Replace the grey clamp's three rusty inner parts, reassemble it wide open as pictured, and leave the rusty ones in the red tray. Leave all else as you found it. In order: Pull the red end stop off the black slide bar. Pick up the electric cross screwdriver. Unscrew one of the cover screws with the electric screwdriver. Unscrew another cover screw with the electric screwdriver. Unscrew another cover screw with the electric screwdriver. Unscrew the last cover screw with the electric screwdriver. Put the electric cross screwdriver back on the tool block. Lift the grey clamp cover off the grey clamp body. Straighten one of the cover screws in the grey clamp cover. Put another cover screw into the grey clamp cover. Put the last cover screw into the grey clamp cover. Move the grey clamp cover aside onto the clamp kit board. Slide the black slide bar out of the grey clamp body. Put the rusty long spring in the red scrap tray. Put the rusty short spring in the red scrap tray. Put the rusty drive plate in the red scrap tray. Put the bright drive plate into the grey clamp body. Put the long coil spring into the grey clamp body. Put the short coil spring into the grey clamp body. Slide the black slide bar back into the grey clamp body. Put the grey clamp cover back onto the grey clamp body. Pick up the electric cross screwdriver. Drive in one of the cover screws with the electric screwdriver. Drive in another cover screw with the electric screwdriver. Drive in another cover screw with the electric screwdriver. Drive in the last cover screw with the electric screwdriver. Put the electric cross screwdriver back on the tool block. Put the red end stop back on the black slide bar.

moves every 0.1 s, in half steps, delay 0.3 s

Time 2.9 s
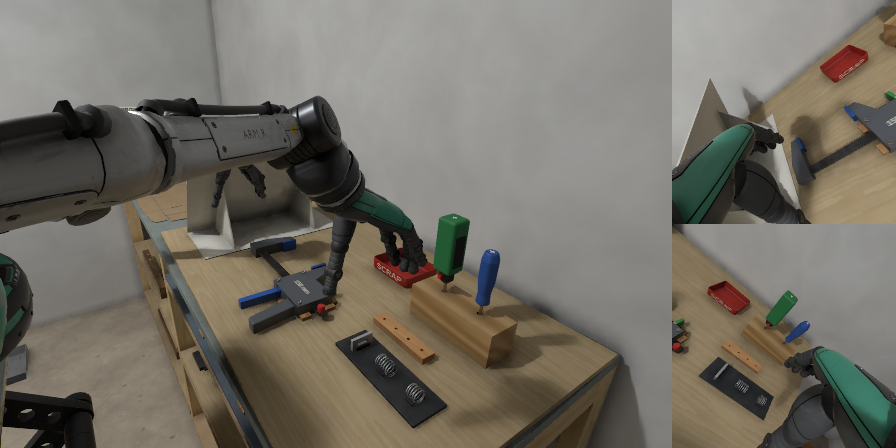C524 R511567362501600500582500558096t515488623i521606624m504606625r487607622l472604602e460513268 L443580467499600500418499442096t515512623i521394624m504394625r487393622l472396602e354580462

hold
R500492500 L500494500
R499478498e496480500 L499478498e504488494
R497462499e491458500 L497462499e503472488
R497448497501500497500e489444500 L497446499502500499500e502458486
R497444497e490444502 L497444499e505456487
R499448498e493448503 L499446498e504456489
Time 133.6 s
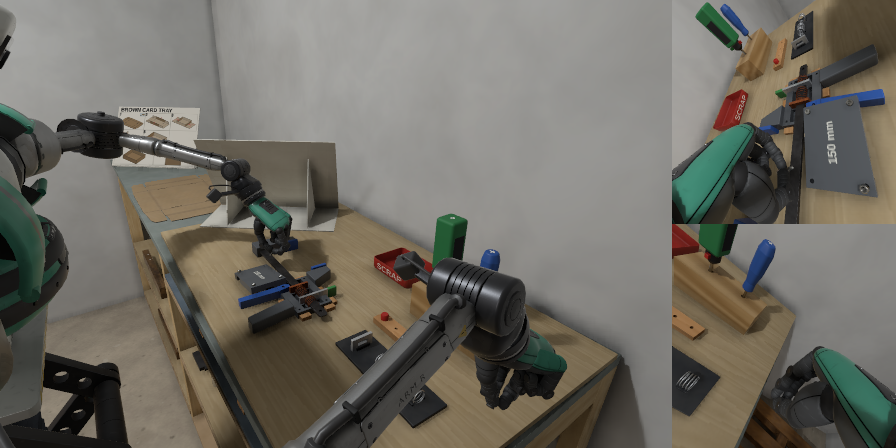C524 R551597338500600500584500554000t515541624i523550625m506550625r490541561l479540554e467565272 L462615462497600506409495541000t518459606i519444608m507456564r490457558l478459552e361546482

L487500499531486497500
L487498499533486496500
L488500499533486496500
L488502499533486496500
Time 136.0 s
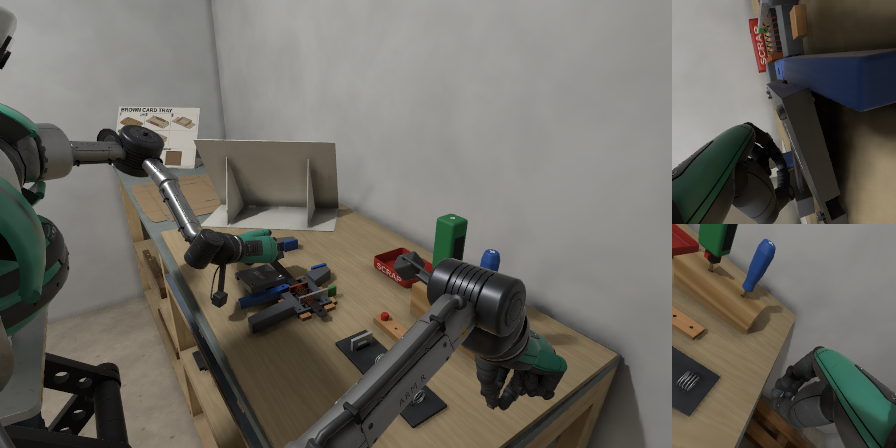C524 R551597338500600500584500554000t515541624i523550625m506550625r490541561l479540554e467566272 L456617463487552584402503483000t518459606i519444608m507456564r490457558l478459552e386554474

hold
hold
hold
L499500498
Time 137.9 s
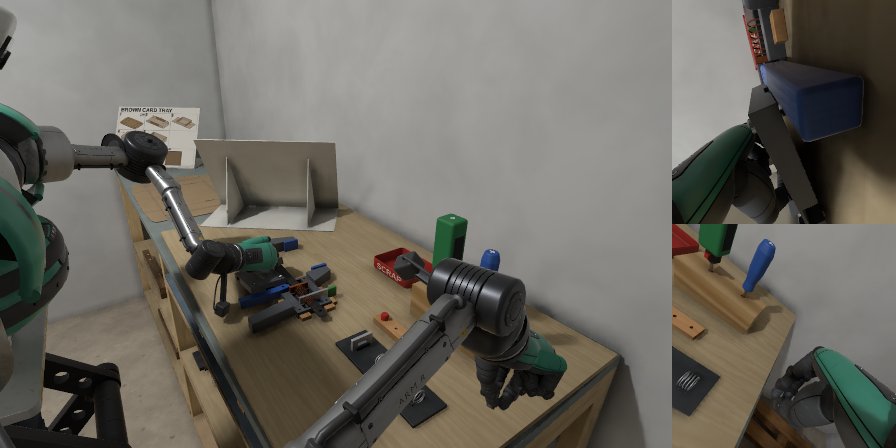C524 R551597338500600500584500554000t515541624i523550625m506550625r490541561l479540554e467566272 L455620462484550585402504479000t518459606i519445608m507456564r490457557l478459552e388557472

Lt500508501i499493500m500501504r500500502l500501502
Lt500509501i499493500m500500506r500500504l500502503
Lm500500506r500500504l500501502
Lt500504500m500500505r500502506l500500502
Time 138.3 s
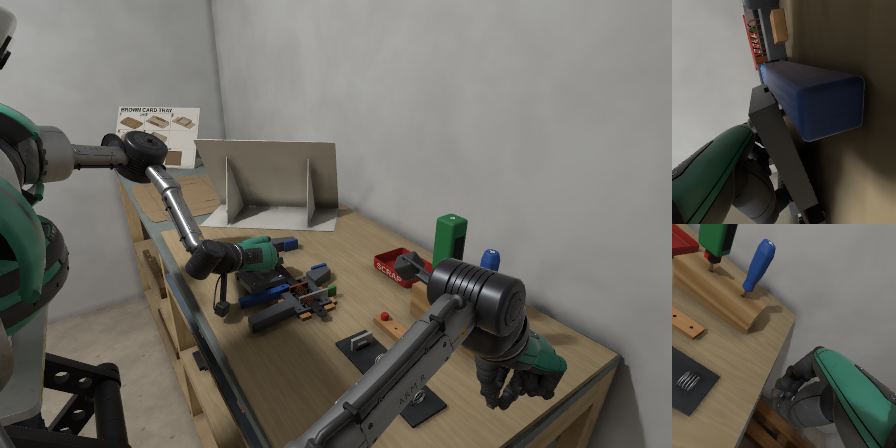C524 R551597338500600500584500554000t515541624i523550625m506550625r490541561l479540554e467566272 L455620462484550585402504479000t518461606i519443608m507456564r490457557l478459552e388557472

Lm500500504r500502504l501500502
Lr500502503
Lr500500502l500500502
Lr500500501l500500502
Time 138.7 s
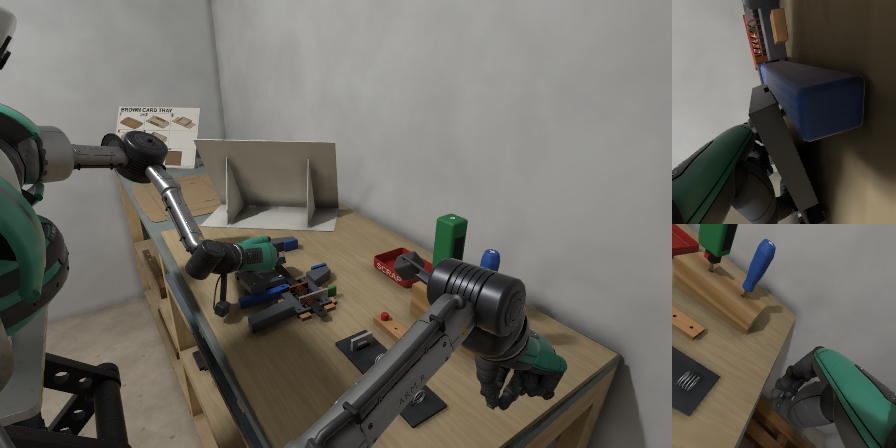C524 R551597338500600500584500554000t515541624i523550625m506550625r490541561l479540554e467566272 L455620462484550585402504479008t518470607i518436608m507456571r490458562l478460555e388557472

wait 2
Ll501500501
L501492502
L497478503e496480506
L497466503499500498500t499506500i499495500
L497466499497500497500t498510501i498489500
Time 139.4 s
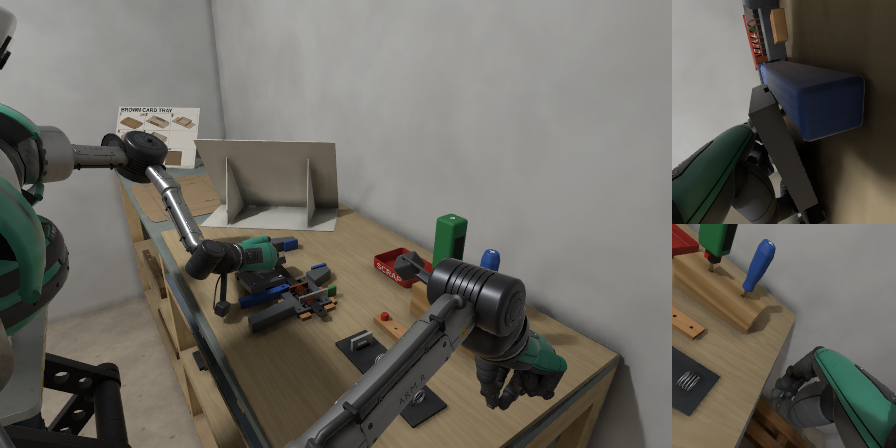C524 R551597338500600500584500554000t515541624i523550625m506550625r490541561l479540554e467566272 L455620462484550585402504479009t518470607i518436608m507456574r490460566l479460559e388557472

L499470494489496496500t498515503i498485503
L501472488477494493500t497514507i498485508
L503474483468492488500i499491507
L502478479466492487500i500496504
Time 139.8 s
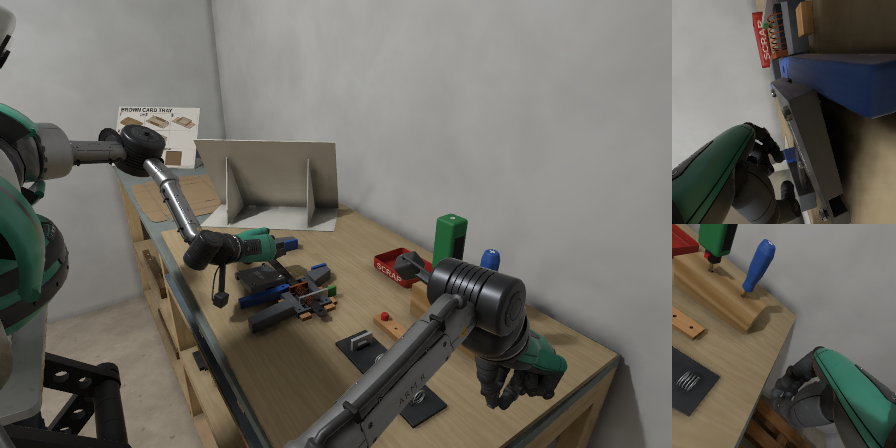C524 R551597338500600500584500554000t515541624i523550625m506550625r490541561l479540554e467565272 L455615462485551585402505479017t517476607i517431608m507456574r490460566l479460559e387553473

L504480479466492487500t499502502
L504478479464492488500t501501502
L504478479464492488500e476492511
L502478479466492487500e479490507
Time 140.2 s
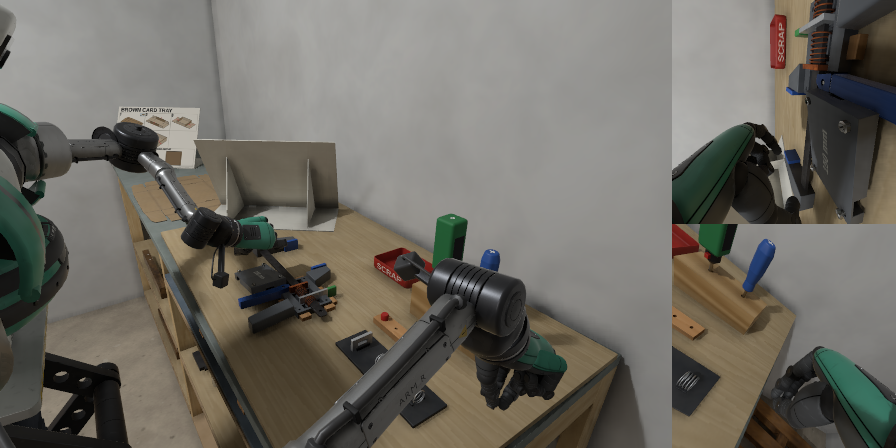C524 R551597338500600500584500554000t515541624i523550625m506550625r490541561l479540554e467565272 L455610458485568572404507473038t514489614i515416616m507456574r490460566l479460559e382552476

L502480479466492487500
L502482479464492488500
L503486481464492488500
L503488481466492487500
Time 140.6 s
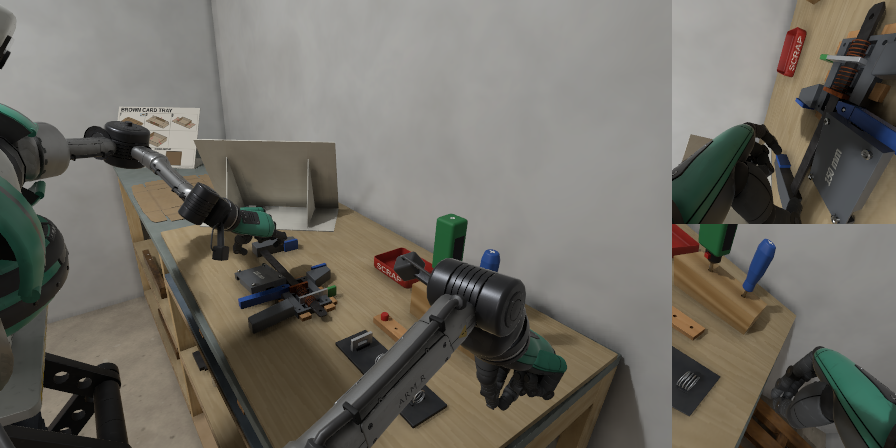C524 R551597338500600500584500554000t515541624i523550625m506550625r490541561l479540554e467565272 L456607453488585551407508465039t515491616i515416616m507456574r490460566l479460559e377551478

L501494482466490487500
L500498485466490487500
L500500485464492488500
L500504485464492488500
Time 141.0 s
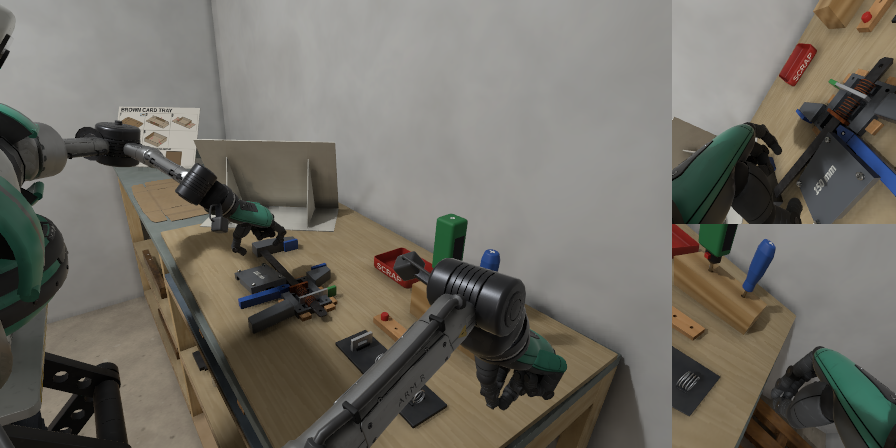C524 R551597338500600500584500554000t515541624i523550625m506550625r490541561l479540554e467565272 L457604448495596527410507458039t515491616i515416616m507456574r490460566l479460559e371551479

L501506487466492487500
L500508489471494489500e469502503
L500506491479496492500
hold
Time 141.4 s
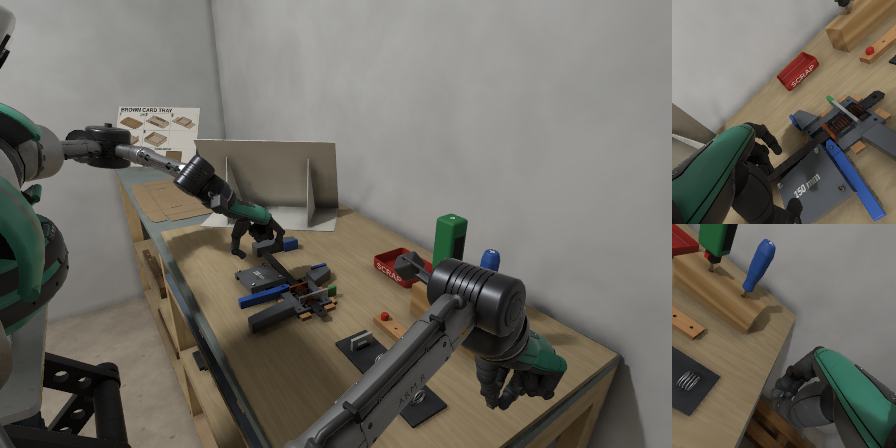C524 R551597338500600500584500554000t515541624i523550625m506550625r490541561l479540554e467565272 L457604443502600502413503450039t515491616i515416616m507456574r490460566l479460559e364553480

L500502500
hold
hold
Lt500501500i500499501m500500501
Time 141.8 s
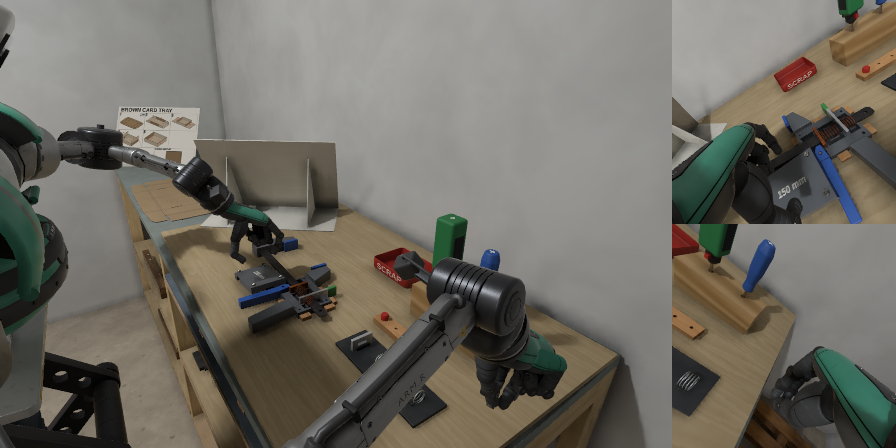C524 R551597338500600500584500554000t515541624i523550625m506550625r490541561l479540554e467565272 L458606441508599487415500447039t515491616i515416616m507456574r490460566l479460559e360554481

Lt501505504i501494506m499499512
Lt502512508i504486509m498486535
Lt500517507i505484507m499463546
Lt499515503i506488502m501443536
Lt501509500i505494499m502454515
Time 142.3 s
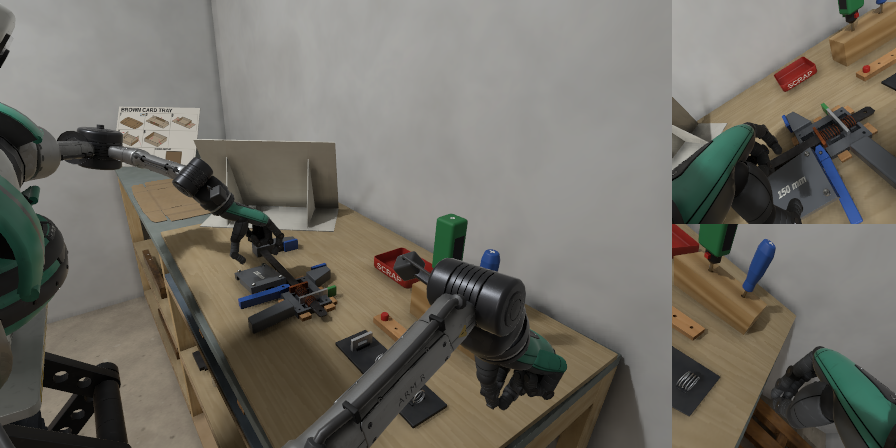C524 R551597338500600500584500554000t515541624i523550625m506550625r490541561l479540554e467565272 L458606441508599487415500447042t515492617i515413618m506457577r490460566l479460559e360554481

Lt500504499m501473501
Lm500490499
hold
hold
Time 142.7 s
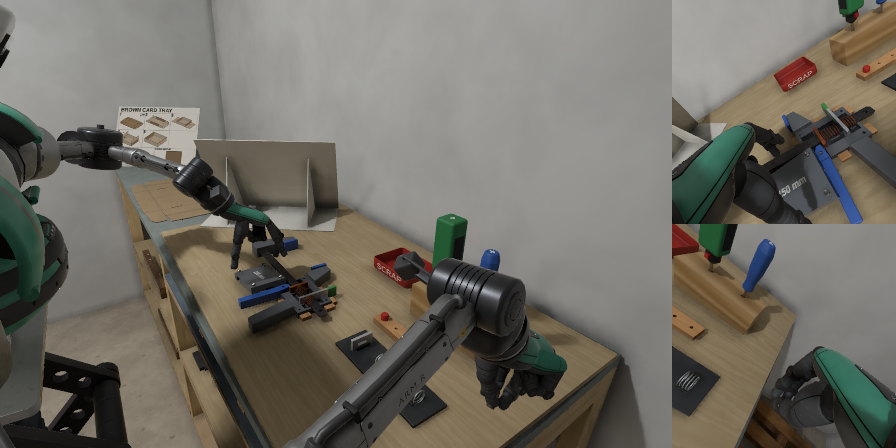C524 R551597338500600500584500554000t515541624i523550625m506550625r490541561l479540554e467565272 L458606441508599487415500447096t516511623i522397625m506404626r490460566l479460559e360554481

hold
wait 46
L498518501501500497500
L497536503
L496544506503498497500
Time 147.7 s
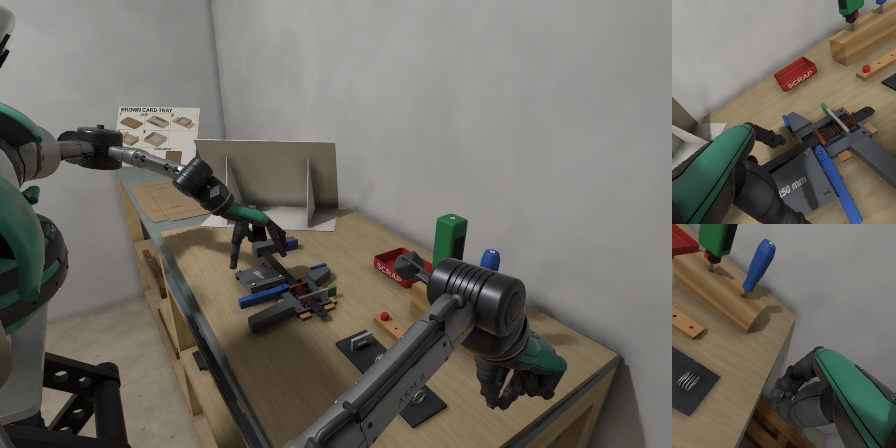C524 R551597338500600500584500554000t515541624i523550625m506550625r490541561l479540554e467565272 L458606441508599487415500447096t516512623i523398626m506393625r490460566l479460559e360554481

L498542505502498495500
L499538498
L500530496
L501516497
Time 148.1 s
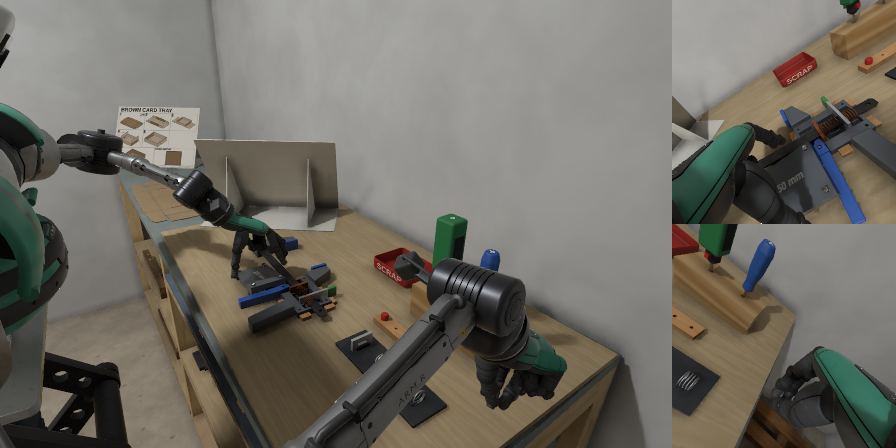C524 R551597338500600500584500554000t515541624i523550625m506550625r490541561l479540554e467565272 L457613442511599488415503447096t516512623i523398626m506393625r490460566l479460559e359556480

hold
hold
Lt499492502i500501500m500503500
Lt499486502i500506500m500509500
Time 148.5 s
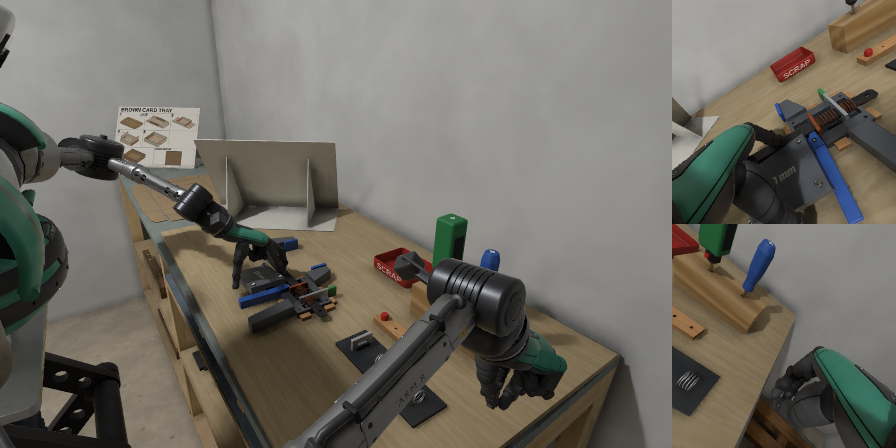C524 R551597338500600500584500554000t515541624i523550625m506550625r490541561l479540554e467565272 L458618441512599488416503447096t516512623i523398625m506393625r490460566l479460559e359559480

Lt500484501i500509499m500512500
Lt500488500m500512500
Lt500501499i500498499m500507500
Lt500490501i500503501m500503500r500500499l500500499
Lt501476500i500510502m500508500r500500497l500500497
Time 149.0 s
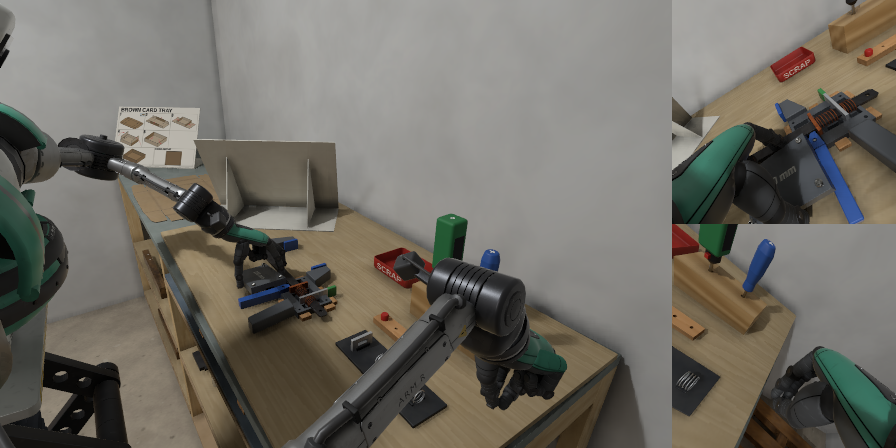C524 R551597338500600500584500554000t515541624i523550625m506550625r490541561l479540554e467565272 L458618442512599488416504447081t515500625i523405626m506402625r490460566l479460559e359559480

Lt502466498i499514502m500513499
Li499515502m500515499r500500497l500500498
Lt502467496i499518500m500518498r500500497l501499498
Li499518500l501499498
